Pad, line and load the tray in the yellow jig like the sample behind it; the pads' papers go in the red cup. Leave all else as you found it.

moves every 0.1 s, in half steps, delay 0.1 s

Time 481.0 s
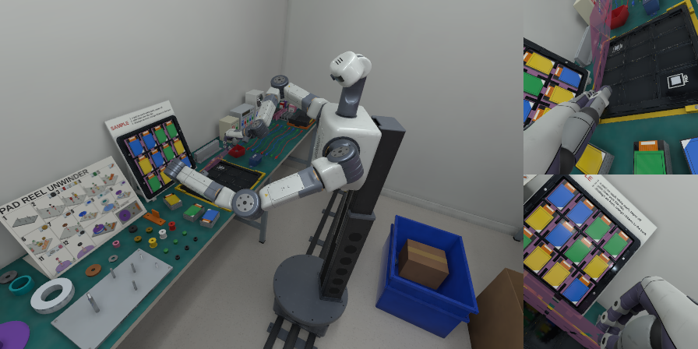C533 R464657543461590519416457533000t515540624i524550625m507548625r490543556l478542551e525590598 L425680478500600500507500400029t556396574i527356597m504346602r482355597l460376584e493638413

R569588464512500521500e451594458 L507518540500474500500e503512502
R562592467512500521500e468626463 L509522552500466500500e512524507
R554596471512500521500t501510497m499497498e490650473 L511524556500460500500
R548598476512500521500t501509498i499497499m499497499e512656474 L513526560502460501500
R539598482510500520500t501511497e525642474 L513524560502460501500
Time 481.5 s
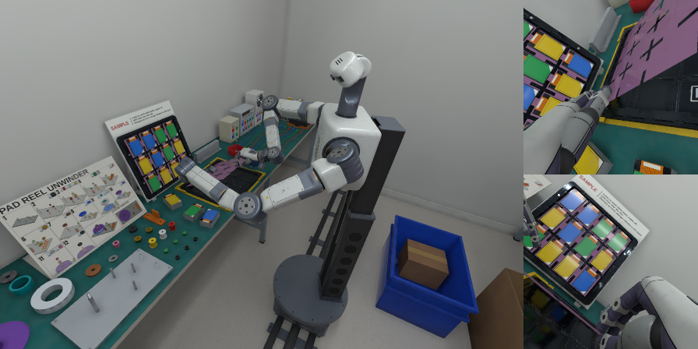C533 R478678536446580527425440528000t515538625i524550625m506549625r490543556l478542551e519619590 L427686489500600499533499406029t556396574i527356597m504346602r482355597l460376584e496643415

R534596485508500519500t501510497e534624475 L513524560502460501500
R524584488508500516500t501509497i499498499e540604480 L510524557500460500500
R520574490506500515500e545590484 L510526560500460500500
R512558494506498512500l500500501e543570490 L511526558500460500500
R508546496504498508500r500500501e538554493 L513526560500460500500
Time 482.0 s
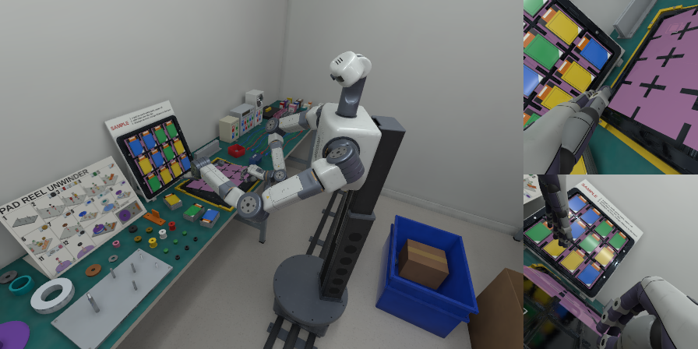C533 R483696533436570532434429524000t515537625i523550625m506550625r490543556l478542551e526640586 L430691502500600500560500420029t556396574i527356597m504346602r482355597l460376584e498647421

R504530498502500504500e528536496 L511526556502466501500
R503520500500500503500e521524498 L512532551502472501500
L512538544500482500500
R500504500 L512540541500490500500
L513544540500496500500
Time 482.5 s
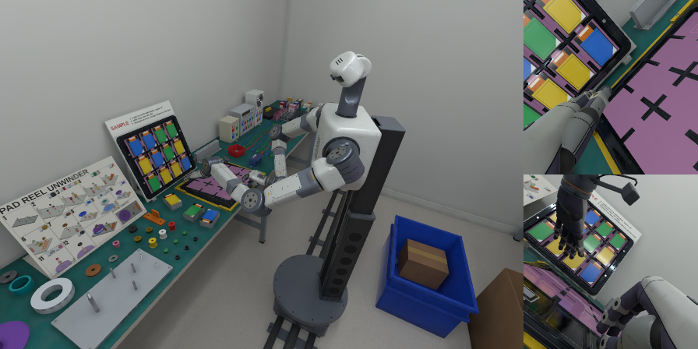C533 R484701533433567533437426522000t515537625i523550625m506550625r490543557l478542552e532649585 L433698514500600500577500436029t556396574i527356597m504346602r482355597l460376584e501650432

L516550539e509504534
L514546535e501494528
L511538528e496488522
L507522518e496490512
hold
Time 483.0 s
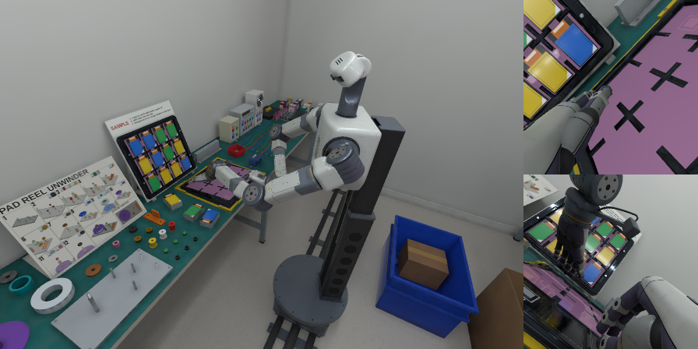C533 R484701533433567533437426522000t515537625i523550625m506550625r490543557l478542552e532649584 L436709523500600500577500437029t556396574i527356597m504346602r482355597l460376584e502650440

hold
hold
Re506504502 L500506500
R497500500 L500514500e499496502
Re509506504 L500518500e496494502
L500516500e494492501
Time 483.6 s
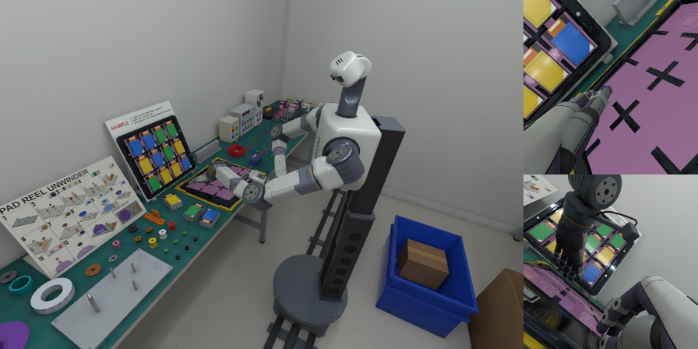C533 R483701533433567533437426522000t515537625i523550625m506550625r490543557l478542552e533649585 L436711523500600500577500437029t556396574i527356597m504346602r482355597l460376584e502649441

L500516500e497496500
L500514500e497496500
L501510498e497496500
hold
Lm501502502
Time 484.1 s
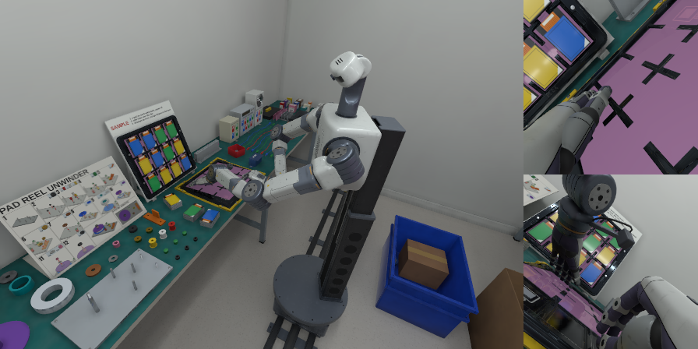C533 R483701533433567533437426522000t515537625i523550625m506550625r490543557l478542552e533650585 L436713523500600500577500437030t556396574i527356597m504345600r482355597l460376584e501648441

Lm501502503
Lm501503503
L500502500
L500506500
L500506500498498499500m500503504e496494502
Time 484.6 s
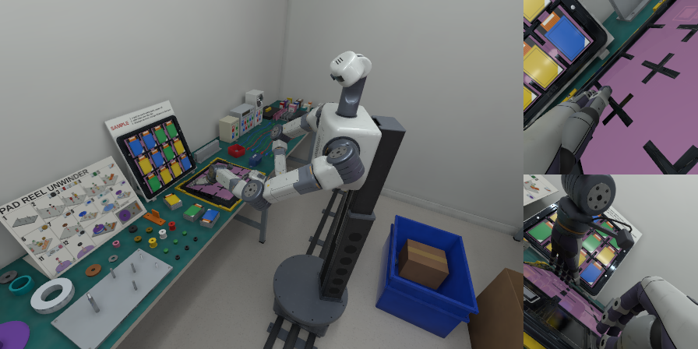C533 R483701533433567533437426522000t515537625i523550625m506550625r490543557l478542552e533650585 L436714523499600501577501437030t556396574i527356597m504345600r482355597l460376584e501648441

Lm500503504
hold
L501504498m500504505
hold
Rt500510497m500496498r500500501l501499501 Lm500505505
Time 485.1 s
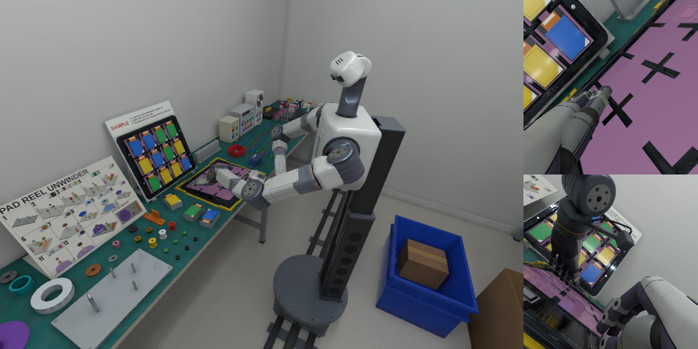C533 R483701533433567533437426522000t515537625i523550625m506550626r490543557l478542552e533650585 L436714523499600501578501437030t556396574i527356597m505345601r482355597l460376584e500648440

R500498500t500506498i500503500m500501499r500500502l501499502 Lm500504505
R503496500t500498499i501511502m500510500r500498504l500499503e511506506 Lm500504505
R504492498t499492499i501513501m500516501r500498507l500499504e518510506 Lm500505505
R511492496t499490499i500512500m500514500e521514506 Lm500503504
R516490492t499491500i500508500r500499505e523516502
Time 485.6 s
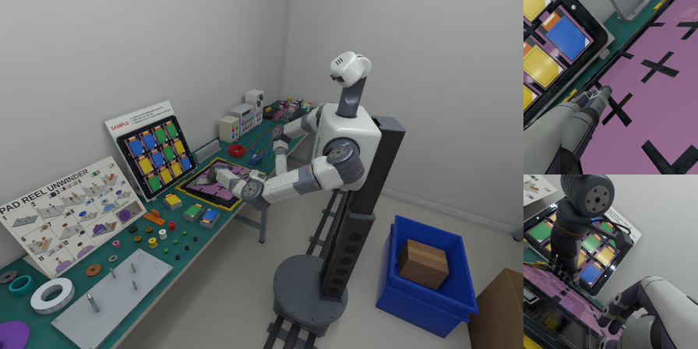C533 R484700533434567533436426522013t515532624i524560626m506561626r490540563l478540556e535651586 L436714523499600501578501437030t556396574i527356597m504346601r482355597l460376584e500648440

R524488488t500494500i500504500r500500502l500500502e530522503 Lm500505505
R529470484t500499500e538524506 Lm500507507
R532454484t500501500e540522507
R523462490l501500501e528514506 Lm500505504
R511482496500502500500
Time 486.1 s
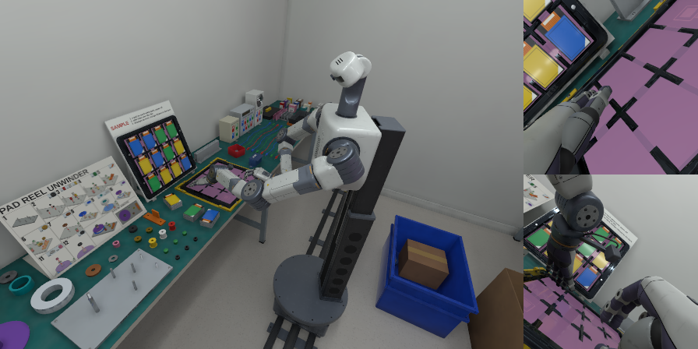C533 R490694529434567533436426523024t515527624i524565626m506566625r490540566l478540558e542655587 L436714523499600501578501437029t556396574i527356597m504347603r482355597l460376584e500648440

R500498500t500501500 Lm500503503
R498500499500500500500l500499501
hold
Rt500488500i500513500m500512500 L501492498
Rt500477500i500523500m500523500 L501470498m500505505e486482489
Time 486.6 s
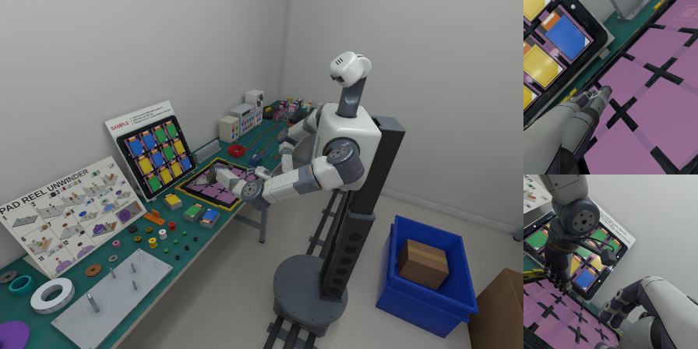C533 R491693529434567533436426523023t515528624i524566626m506567625r490540566l478539559e544656587 L436714523499600501578501437029t556396574i527356597m504347602r482355597l460376584e500648440

L500450490e479476472
Rm500512500l501500500 L499440474m500499500
L502442444500496500500m500496497
L505440414501494498500m500496496
R493492502498496496500 L507440388501492498500
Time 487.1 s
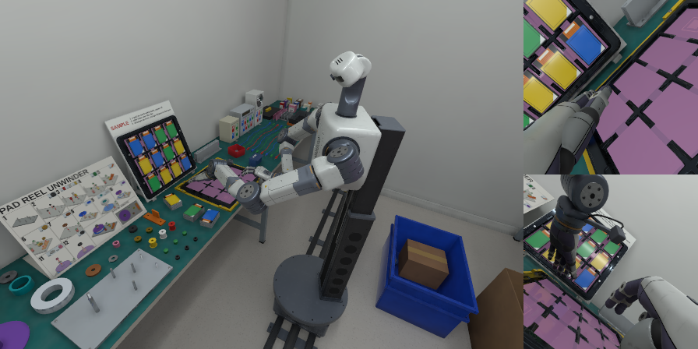C533 R491693529434567533436426523068t515505624i524588626m506589625r490540566l479539560e544656587 L436702516499600500579501438029t556396574i527356597m504348604r482355597l460376584e497645432

R484478508497488490500e516478535 L509438374498492499500
R467460518496478482500e522450561 L512440371498492499500
R451450526495468474500 L516444372498492499500
R427456528494460468500 L520450370501490498500e526474375
R402476527498456463500 L527458368501490498500e535472376
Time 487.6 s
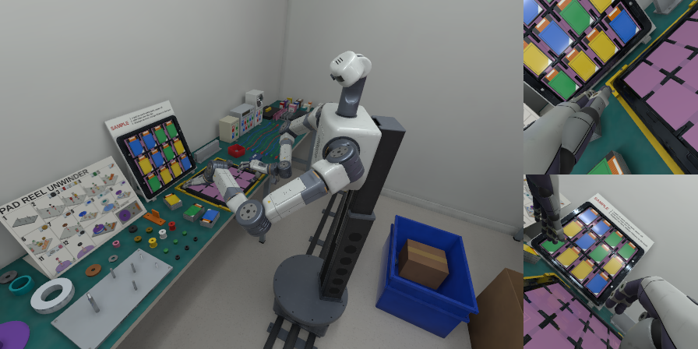C533 R482685533441578518422439511069t515505624i524588626m506589625r490540566l479539560e547643601 L440687484499600500583501445029t556396574i527356597m504347602r482355597l460376584e500641397

R383496522502454461500 L531466366500490497500
R368506523504454461500 L538472363498492499500
R365510524506454459500e451418506 L539476364498492499500
R362512524506454459500e428416486 L542476364500492500500
R376510519505458464500e421414476 L537478378501492498500
